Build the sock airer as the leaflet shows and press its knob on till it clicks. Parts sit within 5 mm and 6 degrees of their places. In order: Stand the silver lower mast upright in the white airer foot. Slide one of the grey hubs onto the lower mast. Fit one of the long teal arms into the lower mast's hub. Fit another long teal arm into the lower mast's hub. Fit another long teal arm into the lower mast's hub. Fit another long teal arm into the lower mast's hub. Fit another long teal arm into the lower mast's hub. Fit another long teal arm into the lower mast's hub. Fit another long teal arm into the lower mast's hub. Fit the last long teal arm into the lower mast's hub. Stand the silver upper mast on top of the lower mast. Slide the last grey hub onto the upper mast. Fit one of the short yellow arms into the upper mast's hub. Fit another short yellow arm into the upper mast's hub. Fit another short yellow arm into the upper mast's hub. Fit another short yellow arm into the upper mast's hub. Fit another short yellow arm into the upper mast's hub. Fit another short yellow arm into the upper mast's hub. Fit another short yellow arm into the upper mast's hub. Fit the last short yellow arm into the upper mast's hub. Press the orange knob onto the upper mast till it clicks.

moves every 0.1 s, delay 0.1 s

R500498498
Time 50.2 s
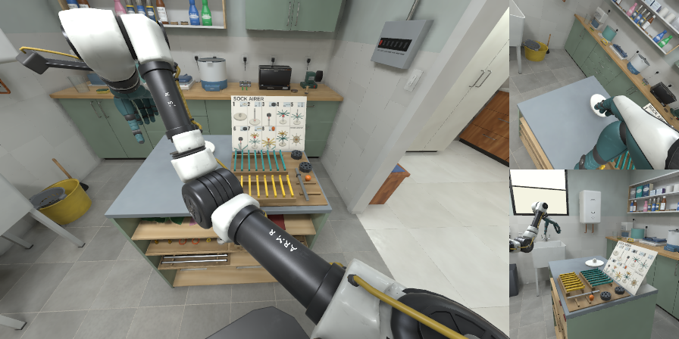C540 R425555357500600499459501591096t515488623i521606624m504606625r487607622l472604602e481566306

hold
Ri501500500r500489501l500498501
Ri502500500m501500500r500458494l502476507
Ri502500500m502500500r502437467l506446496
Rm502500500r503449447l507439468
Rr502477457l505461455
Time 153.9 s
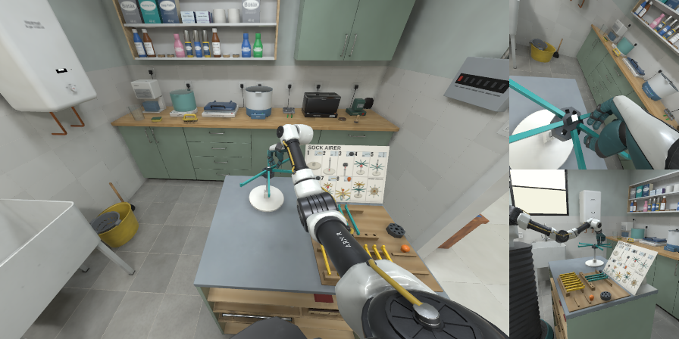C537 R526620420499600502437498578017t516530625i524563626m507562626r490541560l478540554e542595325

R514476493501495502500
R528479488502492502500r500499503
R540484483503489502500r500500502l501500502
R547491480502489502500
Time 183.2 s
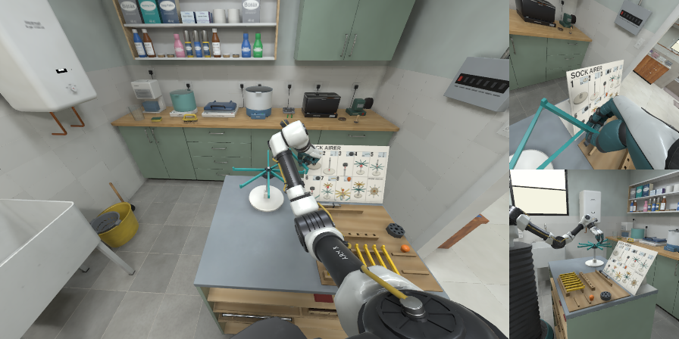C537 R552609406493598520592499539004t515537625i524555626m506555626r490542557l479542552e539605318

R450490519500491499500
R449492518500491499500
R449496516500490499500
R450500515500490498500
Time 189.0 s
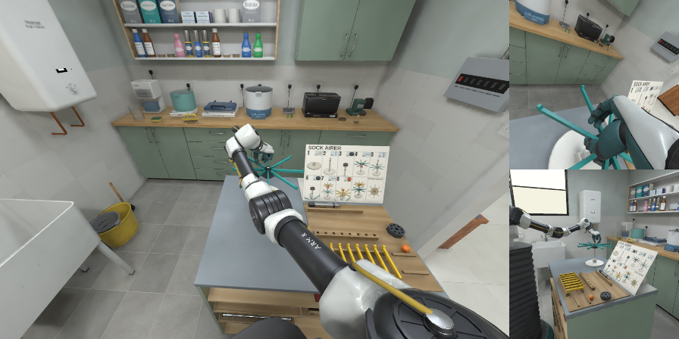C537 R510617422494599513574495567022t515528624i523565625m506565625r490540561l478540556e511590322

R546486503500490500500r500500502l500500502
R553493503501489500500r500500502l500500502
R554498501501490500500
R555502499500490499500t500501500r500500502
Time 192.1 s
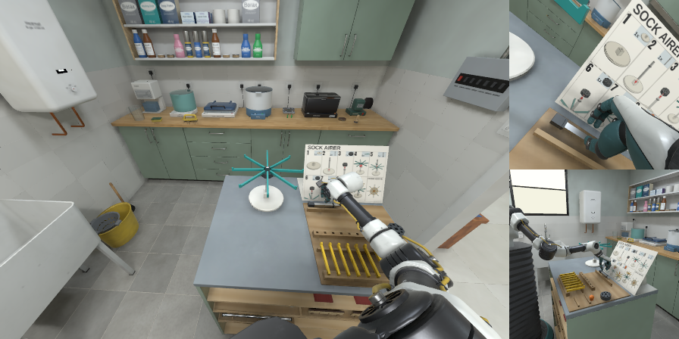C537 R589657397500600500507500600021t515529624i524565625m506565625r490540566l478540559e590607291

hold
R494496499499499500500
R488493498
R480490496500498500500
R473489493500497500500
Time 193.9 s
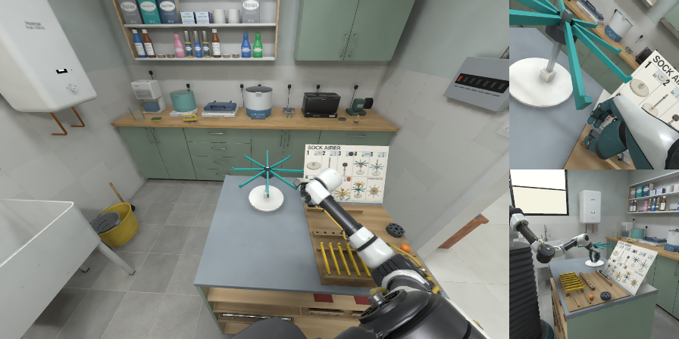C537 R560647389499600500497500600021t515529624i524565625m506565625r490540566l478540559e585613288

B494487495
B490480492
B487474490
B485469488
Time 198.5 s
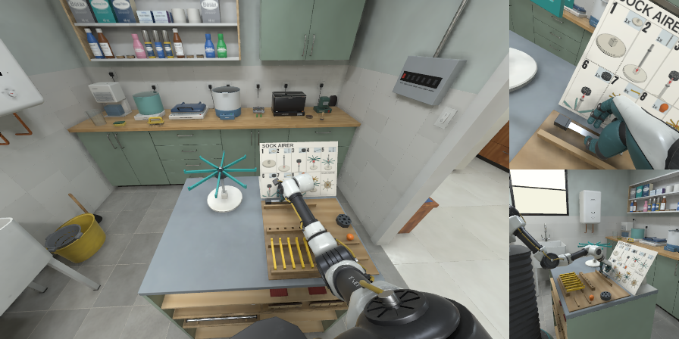C537 R534663403479598499497500600021t515529624i524565625m506565625r490540566l478540559e555622299

R500510499
R500504498
hold
hold
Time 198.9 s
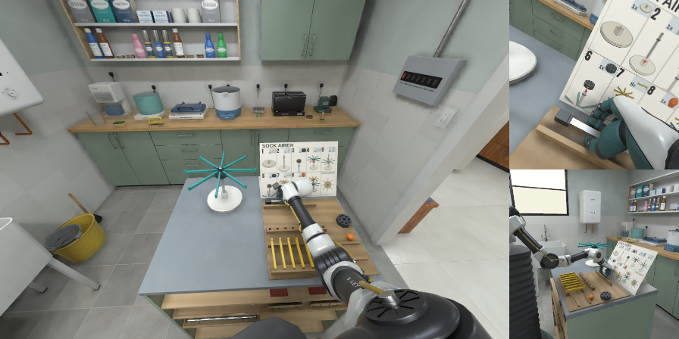C537 R534668403479598500497500600021t515529624i524565625m506565625r490540566l478540559e553623299

Rm500499500
Rt500499500
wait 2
Rt500504500i500495500m500495500
hold
Ri500495500m500495500
Rt500503500i500495500m500495500
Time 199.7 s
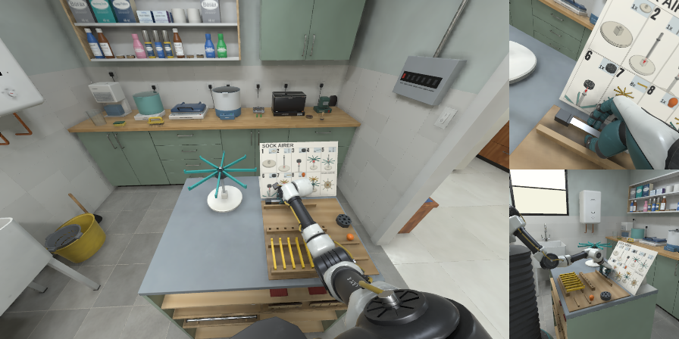C537 R534668403479598500497500600014t515532624i524561625m506561625r490540566l478540559e553623299

Rt500503500i500495500m500495500
Rt500501500i500495500m500498500
Rt500503499i499499499m500499499
Rt501510497i499497498m500497498r500500498l501500498
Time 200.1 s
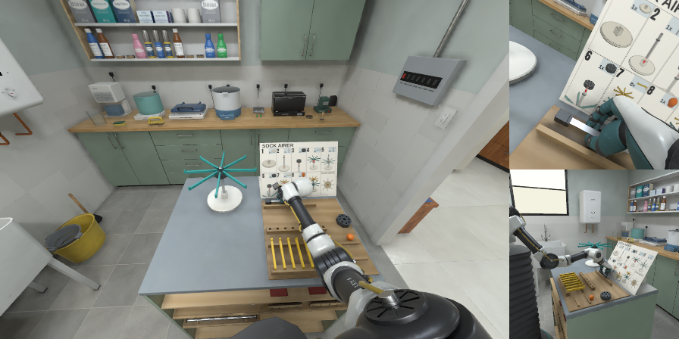C537 R534668403479598500497500600010t515532625i524557626m506557626r490540566l478540559e554623299

Rt501516495i498494497m499494497r500500497
Rl501500497
R500495499i498492498m499493497r500500497
R500488499t502514495r500500497l500500498
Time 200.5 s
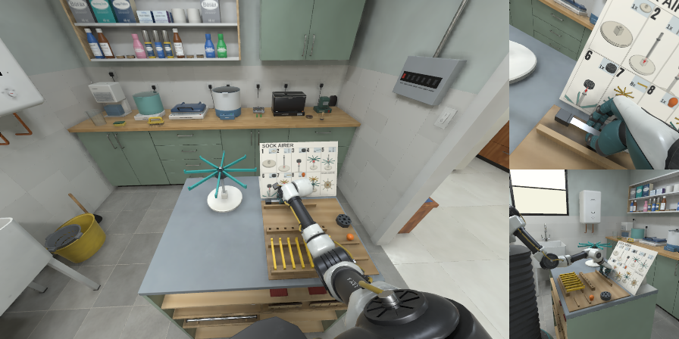C537 R534668403479598500497500600007t515535624i524557625m506557625r491540563l479540557e554623299

R498480499502498499500i499492497l500500498
R495474498505494496500r499500497l500500498
R491468497510489493500
R486463497514485490500r500501497l500501498
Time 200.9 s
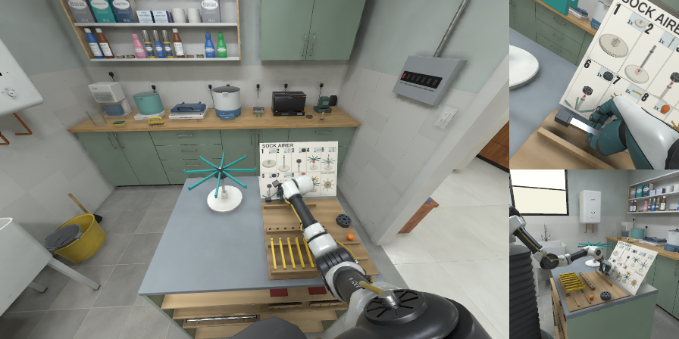C537 R533660403483599503491495599007t515535624i524557625m506557625r490540560l479540554e555623297

R481457497516482488500
R477454497518479486500
R474452496519478486500r500501498l500501498
R472451495520478485500
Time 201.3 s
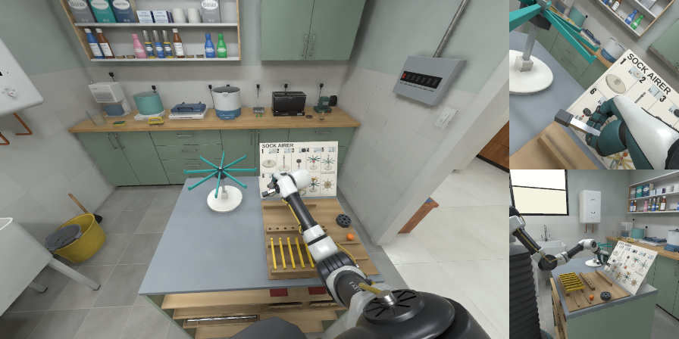C537 R527644403496597522466478591007t515535624i524557625m506557625r490541558l479541553e555625296

R471451494520478485500
R469451493521478486500r499502499
R466453495521478486500
R462458498521479486500
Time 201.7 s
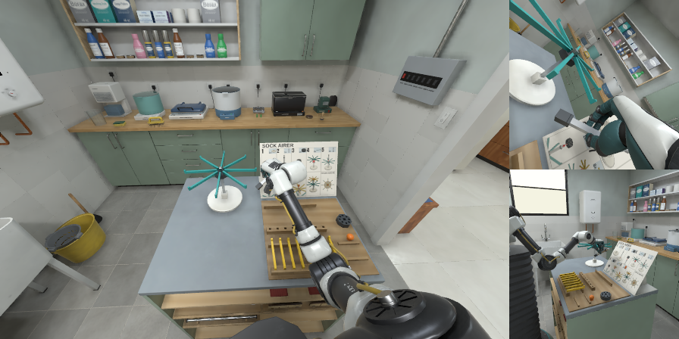C537 R514621403506584554430465562007t515535624i524557625m506557625r490543556l478542551e547626296

R457462501521479486500
R454466504521479486500
R450468507522479486500
R449471508522480486500
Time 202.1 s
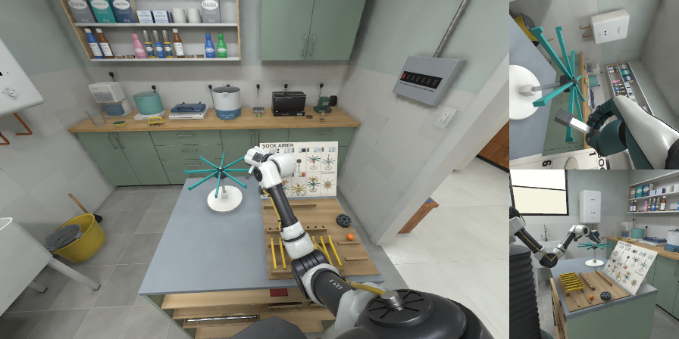C537 R495605405501563578409469526007t515535624i524557625m506557625r490543556l478542551e532624300

R451473508522481487500
R455475508520483488500
R460478507518486489500
R465482506515488491500
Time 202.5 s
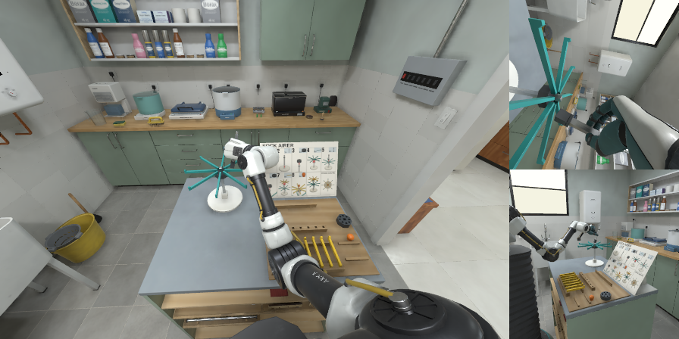C537 R477595410490540591402482497007t515535624i524557625m506557625r490543556l478542551e521619303

R472486504512490493500
R478488503510492494500
R484491501507494496500
R490493500505496497500
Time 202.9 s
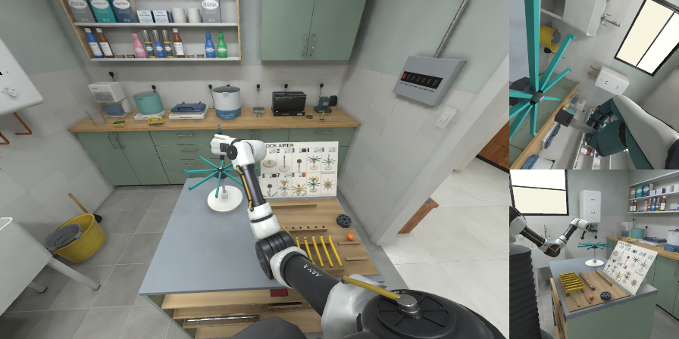C537 R464588413480525595402497480007t515535624i524557625m506557625r490543556l478542551e514614307

R495496499
hold
R499498498
hold
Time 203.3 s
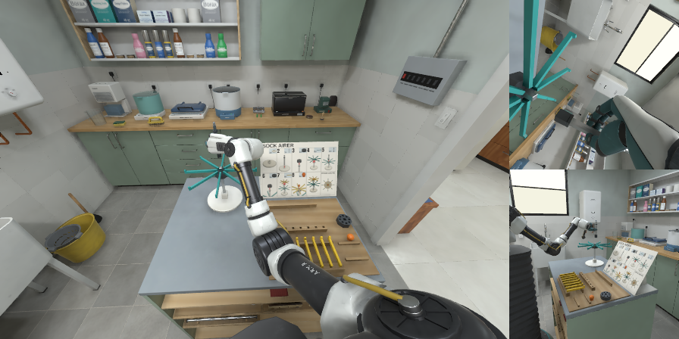C537 R461587413477521595403500476007t515535624i524557625m506557625r490543556l478542551e513613307

hold
B501504497
B502515489
B505530478
B507543467
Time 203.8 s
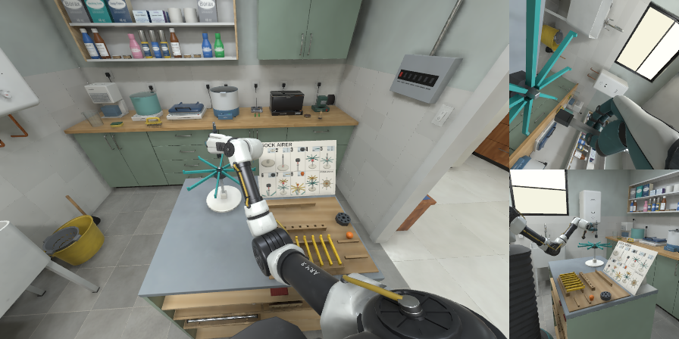C537 R459587413477521595403499477007t515535624i524557625m506557625r490543556l478542551e508612306

B509552460
Rt501514495 B510556458
B510553460
B509546465
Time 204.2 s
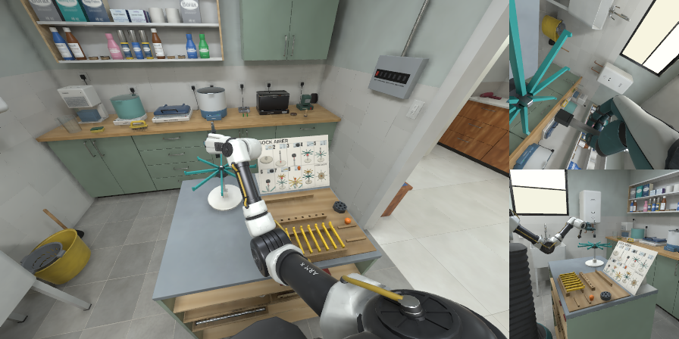C537 R460586413477521595403500476007t515535624i524557625m506557625r490543556l478542551e514612309

B506533474
B503519485
hold
hold
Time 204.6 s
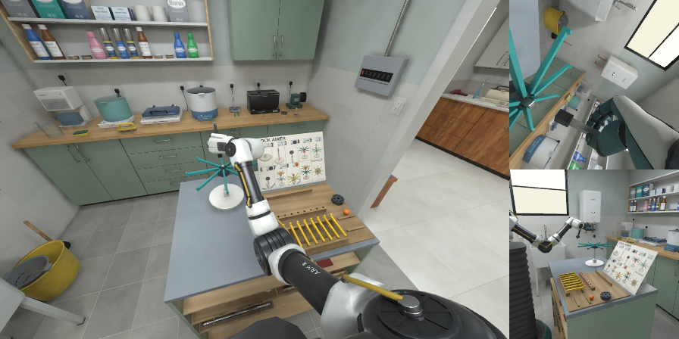C537 R462587414477521595403500477007t515535624i524557625m506557625r490543556l478542551e516613308

hold
hold
hold
hold
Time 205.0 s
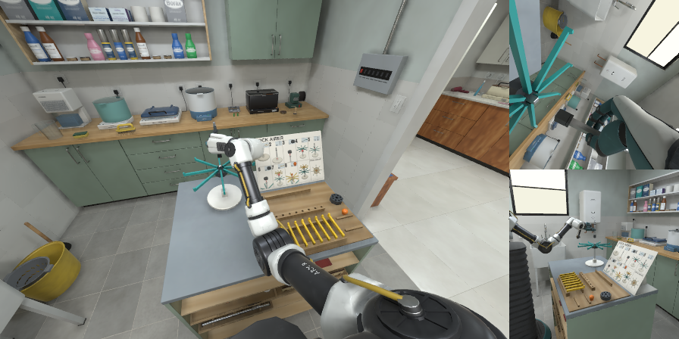C537 R460587413477521595403500476007t515535624i524557625m506557625r490543556l478542551e512612307

hold
R501498499
hold
hold
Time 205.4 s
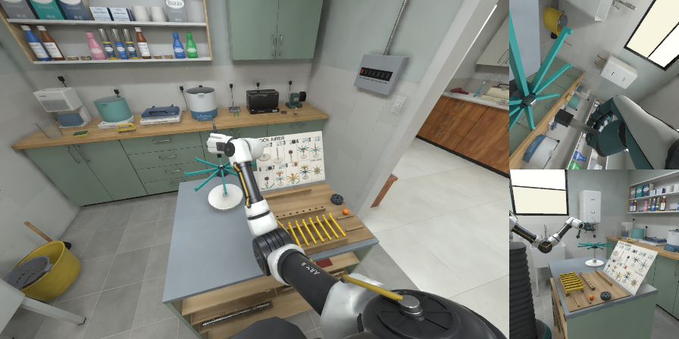C537 R461587413477521595403500477007t515535624i524557625m506557625r490543556l478542551e513612307

R499502498
R499507499
R499513500
R500516500
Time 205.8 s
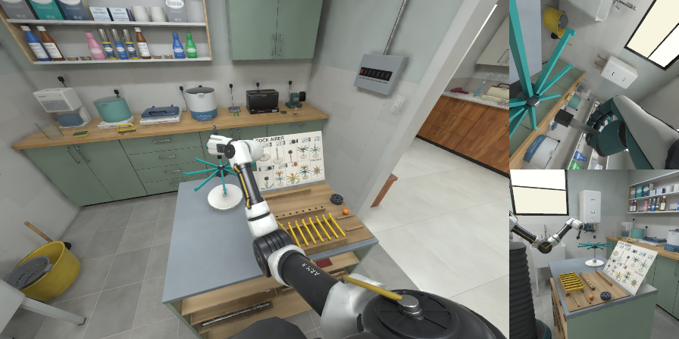C537 R461589413477521595403500477007t515535624i524557625m506557625r490543556l478542551e513613307

R501516499
R501513499
R500507499
R499503498
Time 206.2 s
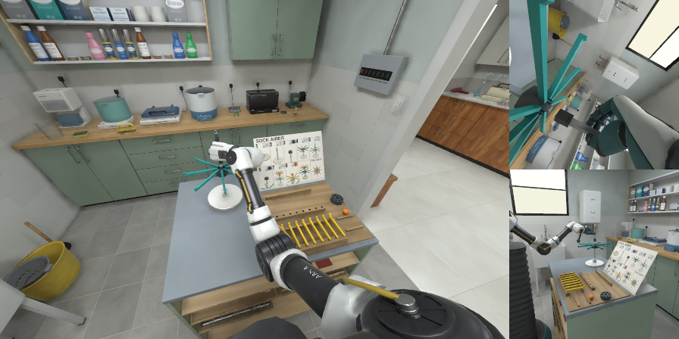C537 R461596414477521595403500477007t515535624i524557625m506557625r490543556l478542551e514616305

R499501498
hold
hold
hold
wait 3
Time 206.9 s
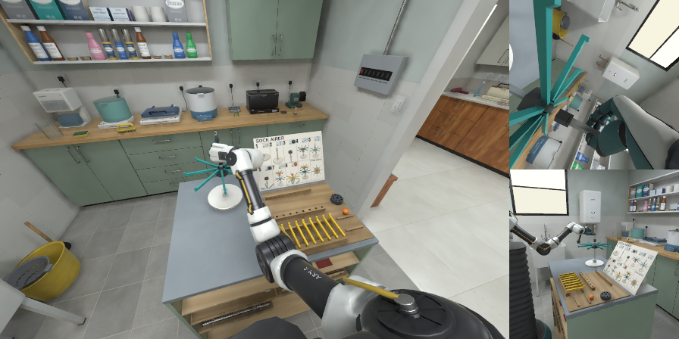C537 R461597414477521595403500477007t515535624i524557625m506557625r490543556l478542551e515616305

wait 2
R500498498501499501500
R500500497501497502500
R501502497500497502500
R500502497
R499502498
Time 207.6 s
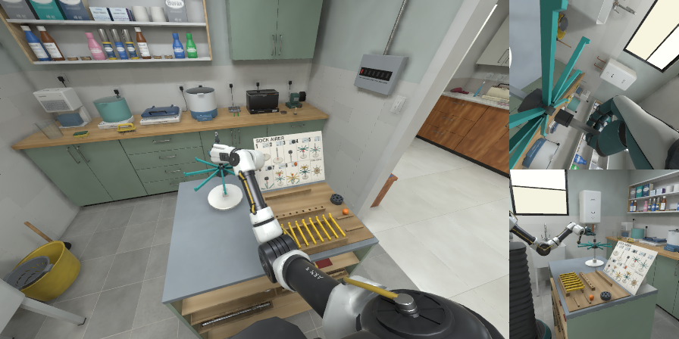C537 R461598414474520594404498474007t515535624i524557625m506557625r490543556l478542551e517617305

R499502498
R499503499
R499503499
R500503498
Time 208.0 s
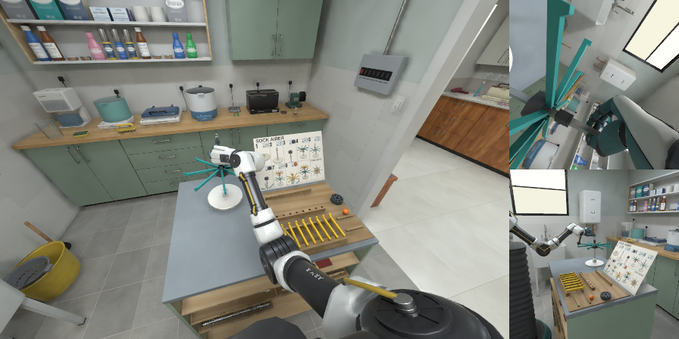C537 R461600413474520594404498473007t515535624i524557625m506557625r490543556l478542551e517617304

R500503498
R500503498
R499503498
R499503498
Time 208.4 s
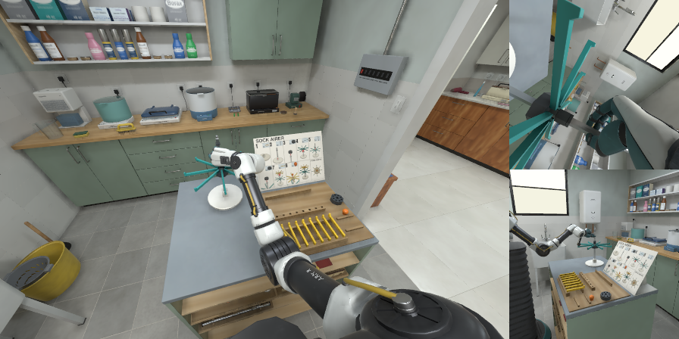C537 R461602413474520594404498473007t515535624i524557625m506557625r490543556l478542551e517618304

R499503499
R500503499
R500503499
R499502498
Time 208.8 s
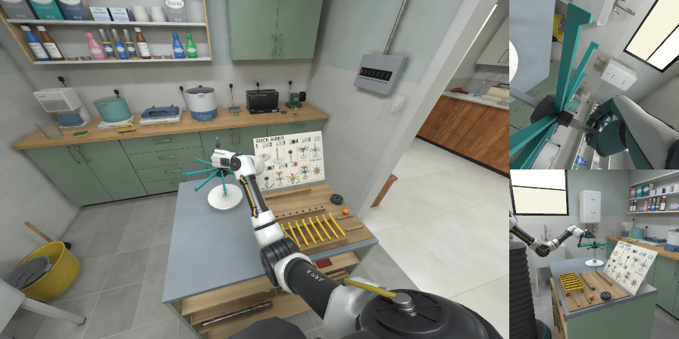C537 R461604414474520594404498473007t515535624i524557625m506557625r490543556l478542551e518618303

R499500498
hold
hold
R500499498t500512497i498493498m500494498
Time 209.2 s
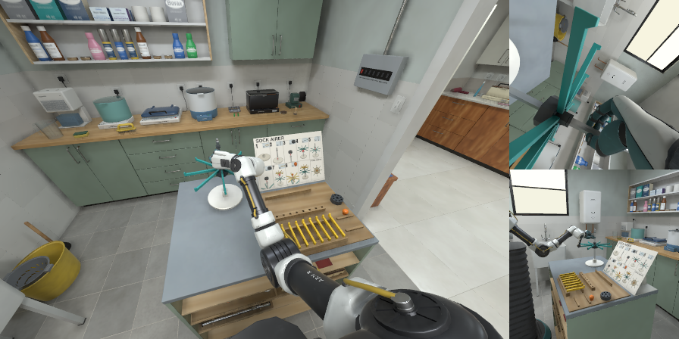C537 R461605414474520594404498473007t515535624i524557625m506557625r490543556l478542551e518619303

R500500498t500505499i499497499m500498499
Rt500499500i500501500m500501500
Rt500498500i501503500m500503500
Rt500496500i500505500m500505500
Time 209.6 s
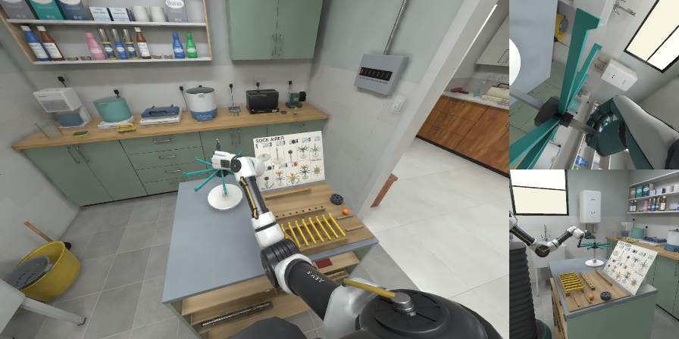C537 R461606413474520594404498473010t515533624i524558625m506558625r490543556l478542551e518619303

Rt500486500i500516500m500515500r500498504l500499503
R501497492t501475500i500525500m500525500
R504496485t501474500i500526500m500524500r500498507l501498506
R508495480499502502500i500518500m500518500r500500504
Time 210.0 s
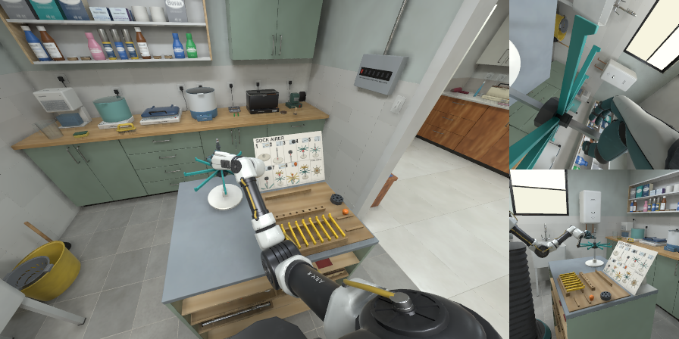C537 R462606411474520594404498473057t515511625i524582626m506582625r490541560l478540554e519621301

R513493478496506505500t500492500r500500504l500500503
R522496481491512510500l500500502
R532498488488517514500r500500502
R543501495486521516500r500500502
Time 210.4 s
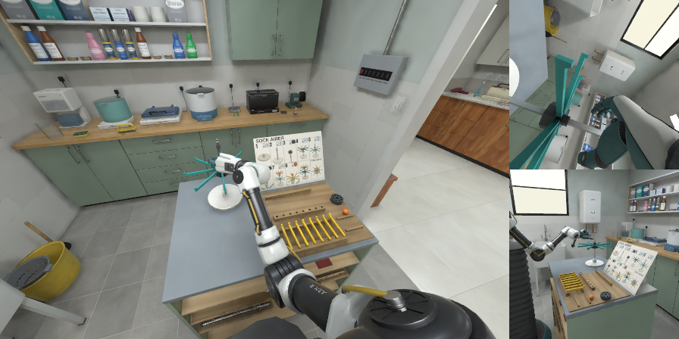C537 R470605404483527595402485486073t515503625i524591626m506591625r490541564l478540558e520625295

R552503500485524518500l501500501
R556506505485525519500r500499501
R558507507486525518500r500499501
R560509508486526518500
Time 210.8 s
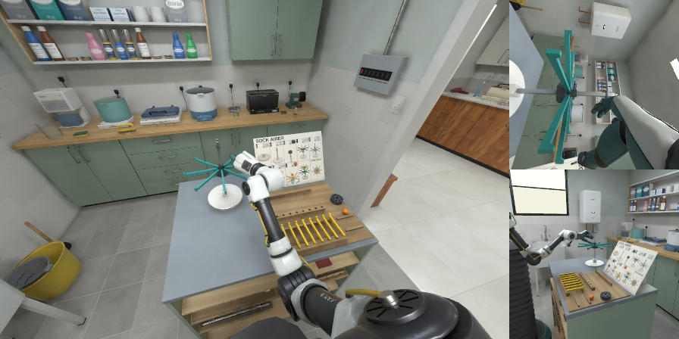C537 R493608405504546589411461524073t515503625i524591626m506591625r490541566l479539559e529630290

R560510509487526519500
R559511510489527519500
R560513510489527518500
R560514509490527518500
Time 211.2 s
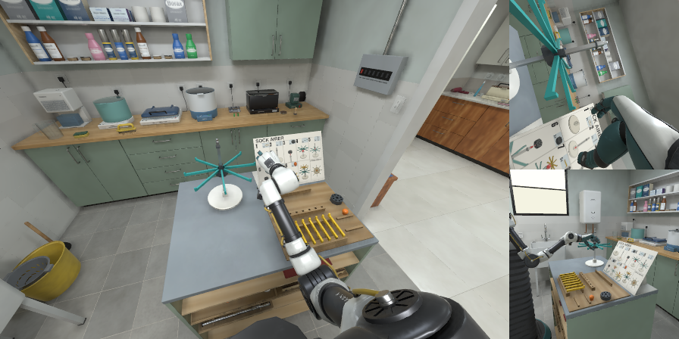C537 R519614408519565574441447562073t515503625i524591626m506591625r490540566l479539559e543630290

R560515508492528519500
R559517507493529519500
R559518507493529518500
R559519506494529518500
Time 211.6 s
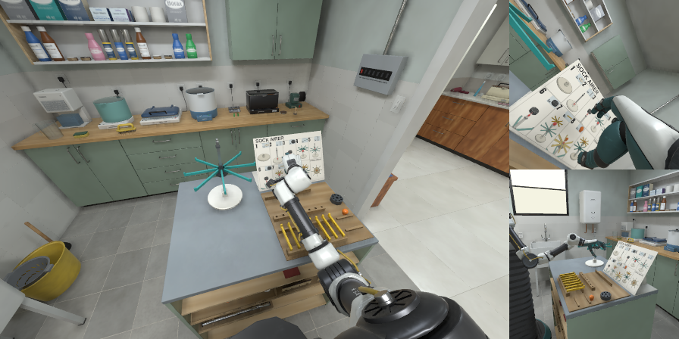C537 R548623411525581553493446584073t515503625i524591626m506591625r490540566l479539559e558626293

R559519504495529518500
R559520503495530518500
R558521501496530518500
R557521499497530518500
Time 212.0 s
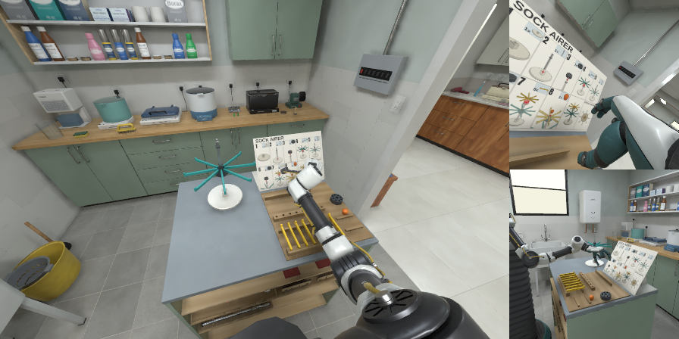C537 R569631412521589540536455582073t515503625i524591626m506591625r490540566l479539559e564622296

R556522497497530518500
R554522495497530518500
R550522493498529517500
R545520491498528516500
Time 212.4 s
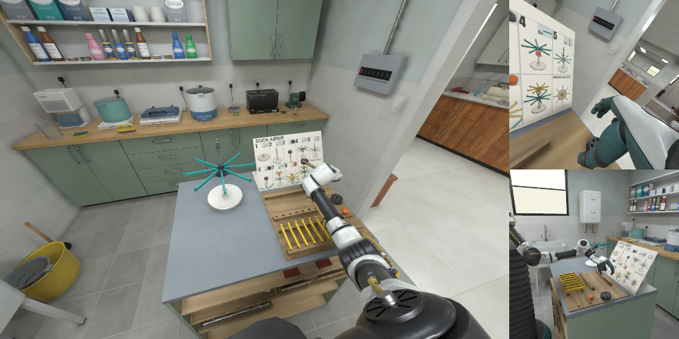C537 R595643410509595529581476553073t515503625i524591626m506591625r490540566l479539559e570614302

R537519490499525515500
R528516491500521513500
R520515491500517511500
R512513493500513508500
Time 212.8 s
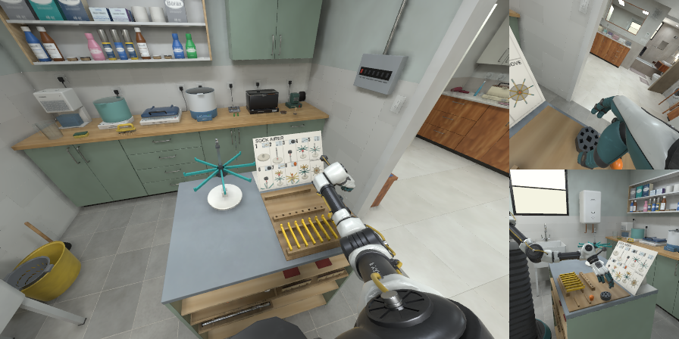C537 R606651407499596527596493527073t515503625i524591626m506591625r490540566l479539559e571610305

R507511495500509505500
R503508497
R500505498
R499501498500500500500
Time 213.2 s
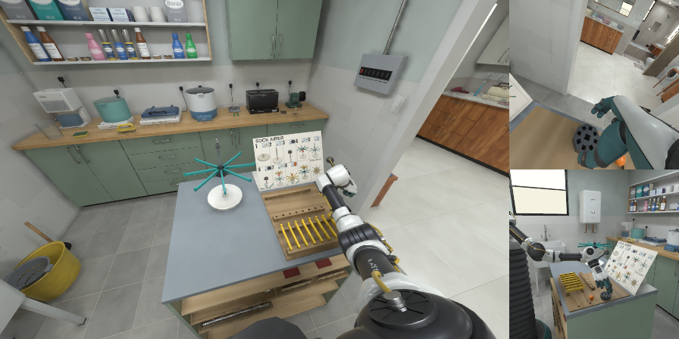C537 R610656405496596527599500517073t515503625i524591626m506591625r490540566l479539559e569608308

hold
hold
hold
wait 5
R498503498
